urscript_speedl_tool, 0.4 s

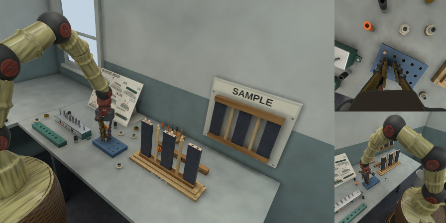R -283 764 1040, 0 100 0, 99 0 -17, 18. Base. Camera 812, 4 48 88, 100 -9 0

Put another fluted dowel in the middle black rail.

speedl(in_tool([0.000, 0.000, 0.000, 0.00, 0.00, 0.00]), a=5)
rq_move(242)
set_base([0.000, 0.000, 0.000])
